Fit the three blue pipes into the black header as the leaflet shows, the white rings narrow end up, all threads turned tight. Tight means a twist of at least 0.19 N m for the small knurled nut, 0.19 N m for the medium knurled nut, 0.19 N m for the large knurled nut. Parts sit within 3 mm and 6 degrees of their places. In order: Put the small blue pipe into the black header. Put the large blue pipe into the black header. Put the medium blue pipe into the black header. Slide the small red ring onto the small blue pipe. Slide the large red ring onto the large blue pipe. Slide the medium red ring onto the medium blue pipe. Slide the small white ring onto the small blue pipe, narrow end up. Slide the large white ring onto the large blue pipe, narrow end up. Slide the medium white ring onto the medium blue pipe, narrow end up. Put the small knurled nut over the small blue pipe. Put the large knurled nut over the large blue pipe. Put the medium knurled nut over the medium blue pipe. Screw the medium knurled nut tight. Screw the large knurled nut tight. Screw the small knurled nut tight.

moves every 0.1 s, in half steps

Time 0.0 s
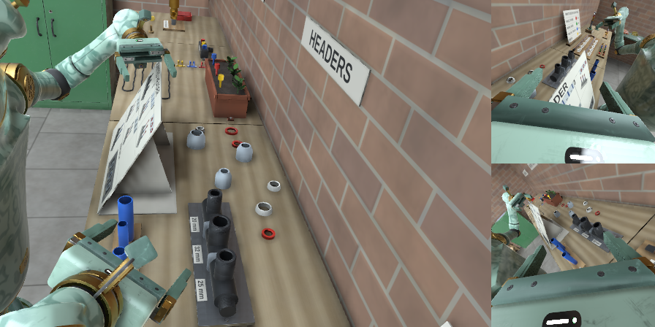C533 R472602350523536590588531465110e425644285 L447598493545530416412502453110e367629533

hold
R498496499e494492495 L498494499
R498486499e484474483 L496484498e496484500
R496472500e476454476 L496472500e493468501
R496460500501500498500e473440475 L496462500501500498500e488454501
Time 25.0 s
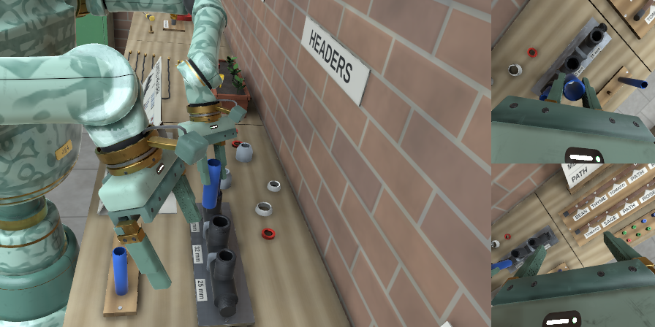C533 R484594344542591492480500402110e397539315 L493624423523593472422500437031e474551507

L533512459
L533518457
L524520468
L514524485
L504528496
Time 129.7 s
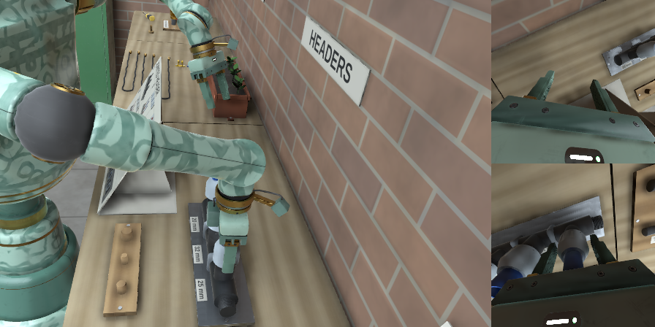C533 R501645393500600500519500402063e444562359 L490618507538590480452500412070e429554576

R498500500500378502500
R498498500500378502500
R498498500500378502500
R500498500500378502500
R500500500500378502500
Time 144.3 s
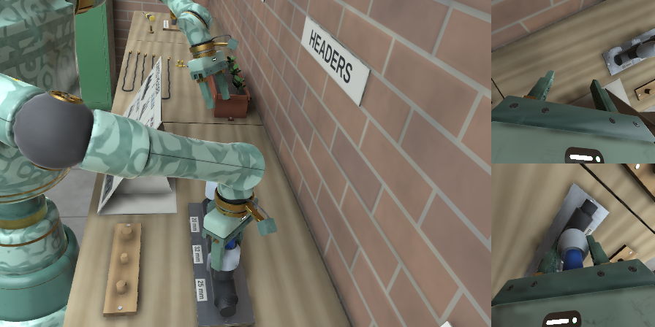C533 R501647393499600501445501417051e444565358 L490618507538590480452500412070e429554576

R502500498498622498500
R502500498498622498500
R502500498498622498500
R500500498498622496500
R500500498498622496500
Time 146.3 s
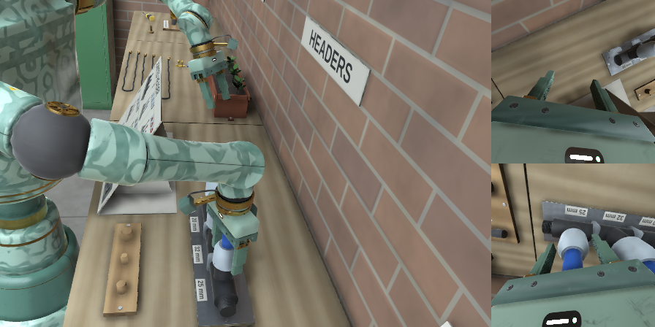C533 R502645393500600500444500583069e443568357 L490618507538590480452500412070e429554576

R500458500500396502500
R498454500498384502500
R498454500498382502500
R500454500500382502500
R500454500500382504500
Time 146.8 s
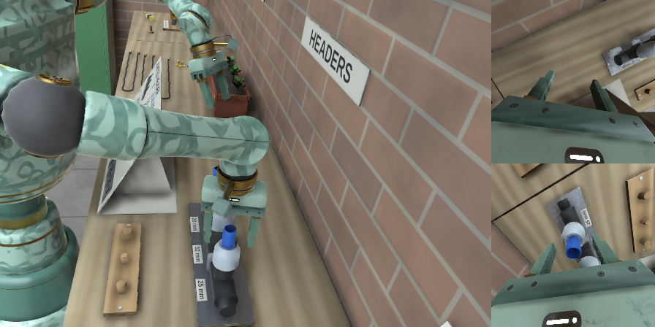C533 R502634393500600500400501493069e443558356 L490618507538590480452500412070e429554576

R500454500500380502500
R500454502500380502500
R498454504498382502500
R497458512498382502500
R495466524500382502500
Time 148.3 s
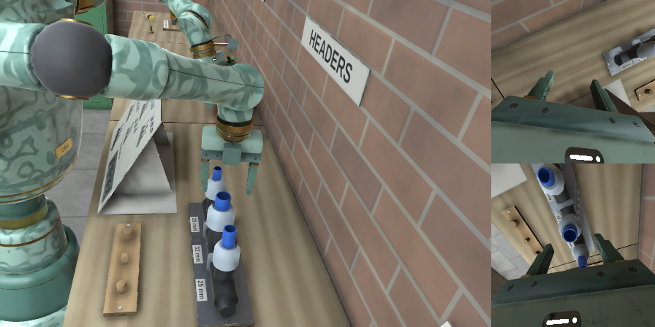C533 R498623416500600500599500515078e447546369 L490618507538590480452500412070e429554576

R496538514498382502500
R499544506498382502500
R500534502500382502500
R498516500500380502500
R498502498498380502500
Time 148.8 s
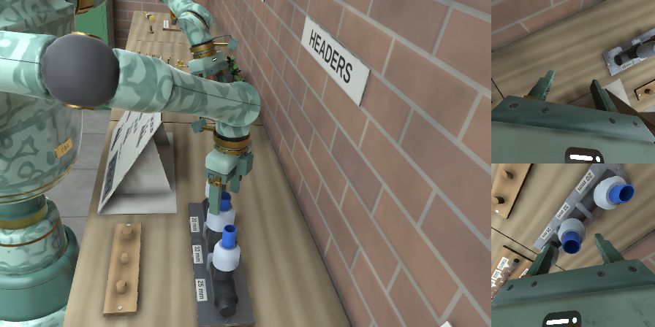C533 R498631417500600500534500594078e448550371 L490618507538590480452500412070e429554576

R500498500498382502500
R500500502500408502500
R500500500500452500500
hold
hold
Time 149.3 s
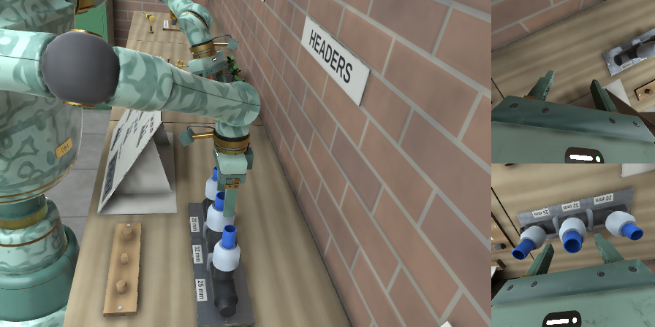C533 R498631417500600500481500598078e448549372 L490618507538590480452500412070e429554576

hold
R494526499
R492554499
R492564499
R496554500500500500493
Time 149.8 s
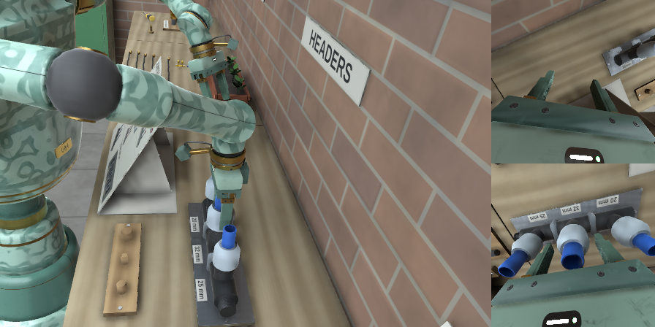C533 R497640417500600500481500598078e448555372 L490618507538590480452500412070e429554576

R498532500
R498510500500500500493
hold
R498498500500500500493
R500498500
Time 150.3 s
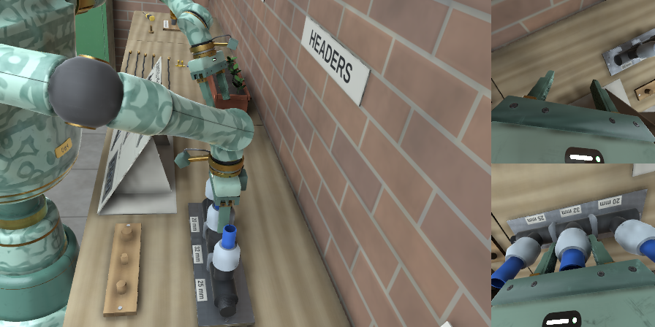C533 R496644417500600500481500598058e449558373 L490618507538590480452500412070e429554576

R500498500500500500493
hold
R500498500500508500493
R500498500500550498504
R500500500500594498500
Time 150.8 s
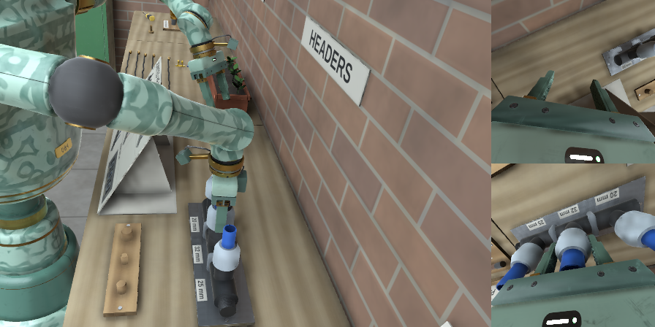C533 R496644417500600500505500600057e449558373 L490618507538590480452500412070e429554576

R500500500500618498500
R500500500500622496500
R500500500500624496500
R500500498502624496500
R500500498502624496500
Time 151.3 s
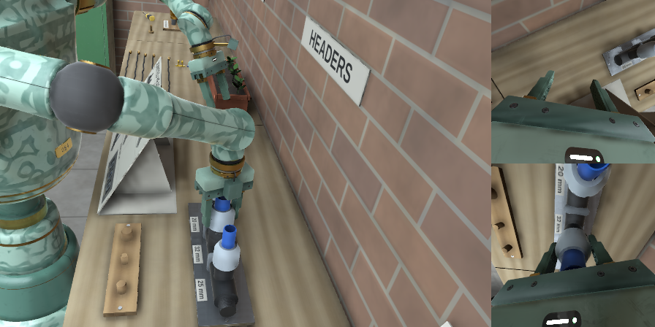C533 R497644418499600500586501550057e449559373 L490618508538590480452500412070e429554576

R498500498502624496500
R498500498503624494500
R498500498501624494500
R498500498501624494500
R496500498501624494500
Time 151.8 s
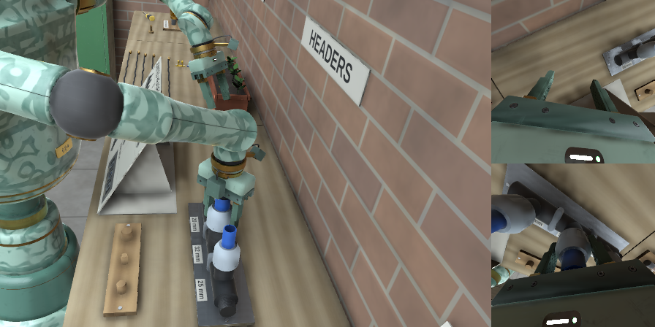C533 R497644418498600500577502436057e448561373 L491618507537590480452500412070e429554576

R496500498499624494500
R494500497499624494500
R494500497499624494500
R494500499498622496500
R494500499498624498500
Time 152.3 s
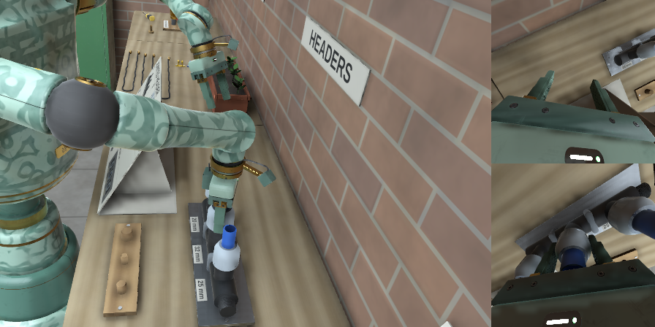C533 R497644417500600501476501403057e448564370 L490618507537590480452500412070e429554576

R494500501498624498500
R494500501498624498500
R494500501500624500500
R494500503500622500500
R494500503500622498500
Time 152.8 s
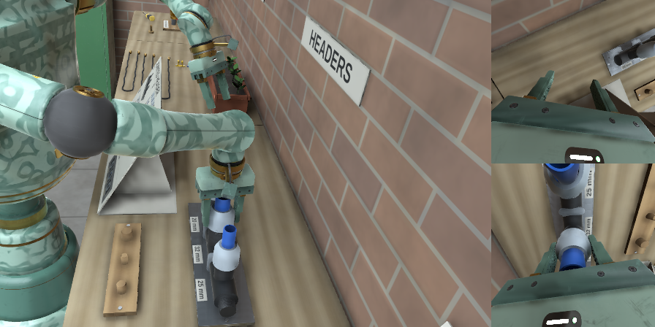C533 R497644417500600500405500469057e447567370 L490618507538590480452500412070e429554576

R494500503500624498500
R496500504500624496500
R496500504500624496500
R498500504500614496500
R498500504500574496500
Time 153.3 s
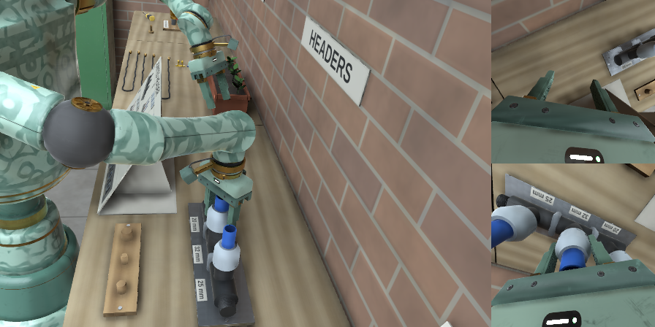C533 R497644417498600500434499575057e446571370 L490618507538590480452500412070e429554576

hold
hold
R498500504498500496500
hold
hold
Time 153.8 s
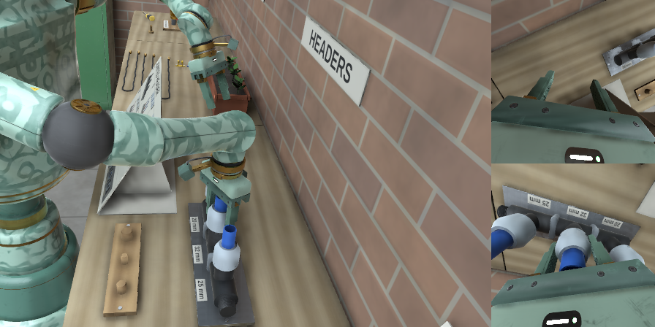C533 R497644417498600500439499579057e446571369 L490618507538590480452500412070e429554576

R498500504498498496513
hold
hold
hold
R500500498500492498500
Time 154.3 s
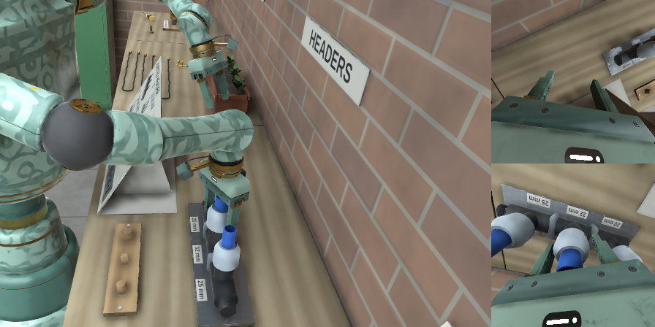C533 R497645417500600500438500578070e446572369 L490618507538590480452500412070e429554577

R500500498500450500500
R500498498500406502500
R500498498500382502500
R500498500500378502500
R500498500500378502500
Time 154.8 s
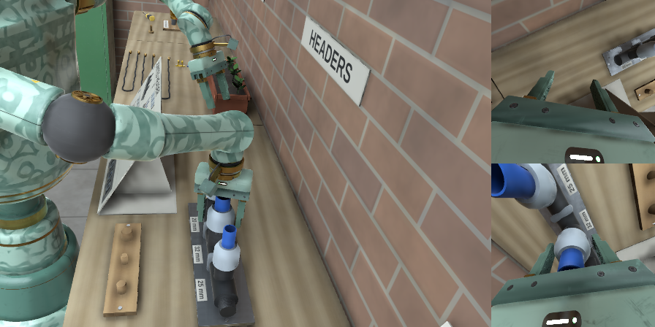C533 R497645417500600500400500501070e447569369 L490618507538590480452500412070e429554576

R500498500498378502500
R500498500498378500500
R500500500500378502500
R500498500500378502500
R498500500500378502500
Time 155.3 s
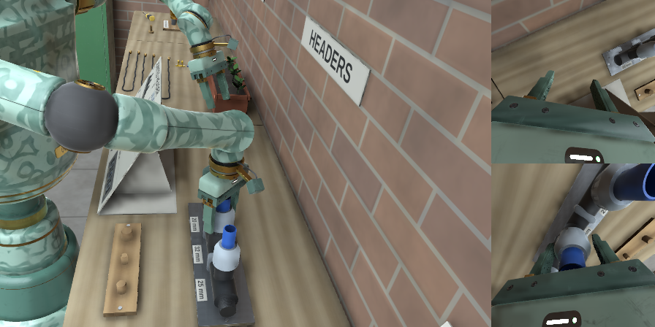C533 R497645417500600500454500411070e447565370 L490618507538590480452500412070e429554576

R498498500500378502500
R500498498498378502500
R500498500498378502500
R498500500500378502500
R500498500500378502500
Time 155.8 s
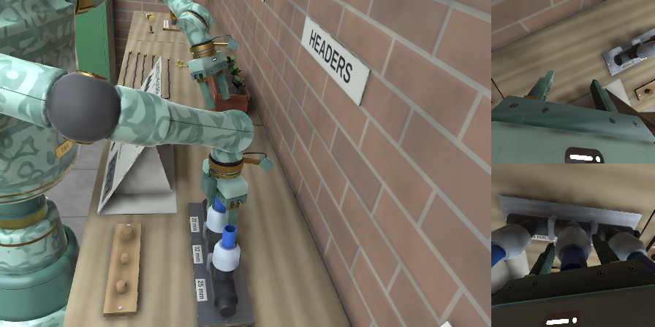C533 R497645417500600500558500419070e448562371 L490618507538590480452500412070e429554576

R500498500500378502500
R500498500500378502500
R500500500500378502500
R500500500498378502500
R498498500498378502500
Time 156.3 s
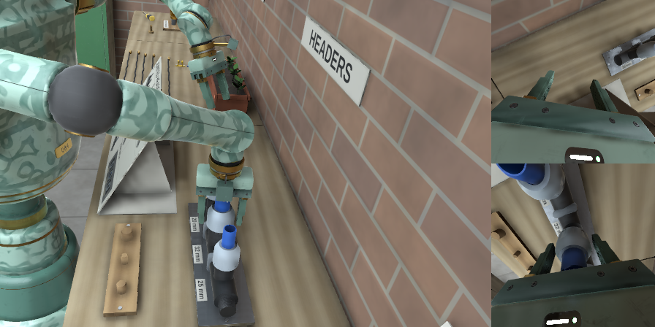C533 R497645417500600500599500516070e448560372 L490618507538590480452500412070e429554576

R498498500500378502500
R500498500500386502493
R500500500500428502500
R498500500500472500500
R498500500500496500493
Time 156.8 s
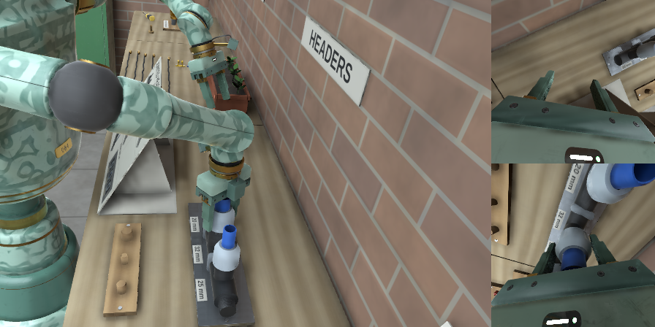C533 R497645417500600500568500573058e448559373 L490618507538590480452500412070e429554576

hold
R498498498500500500493
hold
hold
R498498498500510500500
R498498498500550500500
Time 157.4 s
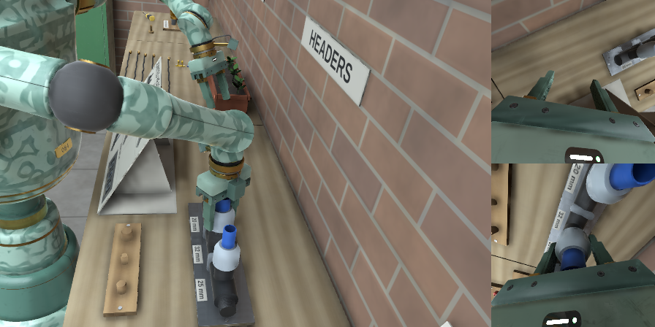C533 R497645417500600500569500573058e448559373 L490618507538590480452500412070e429554576

R498498498500594498500
R498500498500618498500
R498500498500624498500
R498500498500624496500
R498500498500624496500
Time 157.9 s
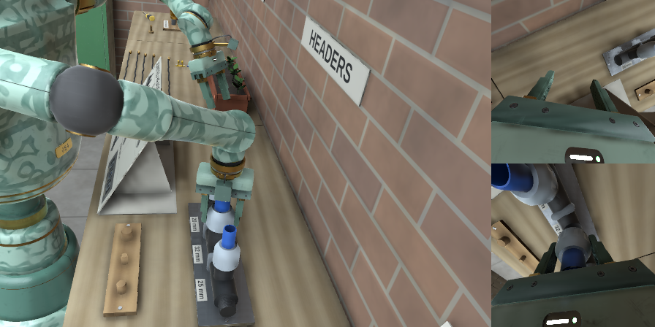C533 R497645417499600500598501483058e448560373 L490618507538590480452500412070e429554576

R498500498500624496500
R498500498501626494500
R496500498499624494500
R496500498499624494500
R496500498498624496500
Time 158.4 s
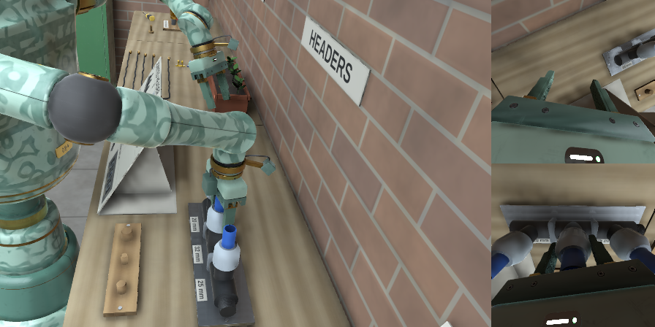C533 R497645417499600501529502404058e448563371 L491618507537591480452500412070e429554576

R496500498498624496500
R496500498498624496500
R496500498498624498500
R496500500498626498500
R496500500498624498500
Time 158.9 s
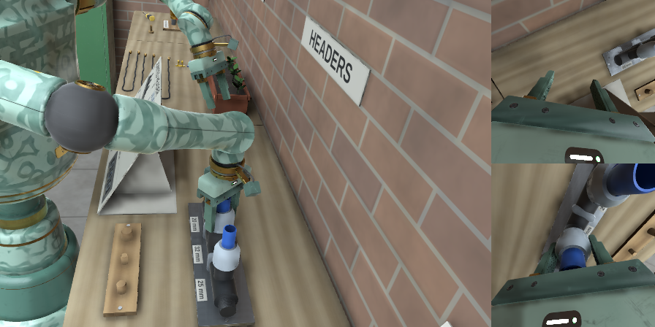C533 R497645417500600501427501431058e447565370 L490618507538590480452500412070e429554576

R496500500500624498500
R496500500500624498500
R496500500500624498500
R496500502500624496500
R496500502500624496500
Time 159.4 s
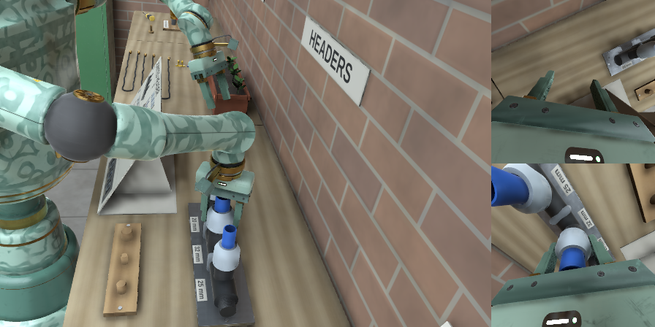C533 R497645417499600500406499534058e447569370 L490618507538590480452500412070e429554576

R496500502500616496500
R498500500500576496500
R498500500498532496500
hold
hold
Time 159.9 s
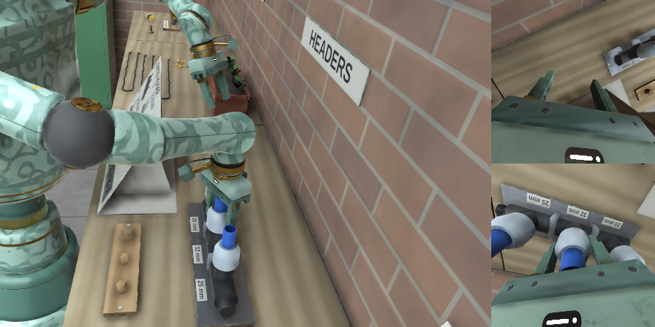C533 R497645417499600501438498578058e446571369 L490618507538590480452500412070e429554576

R498500500498500496512
hold
hold
hold
R500498500500492500500
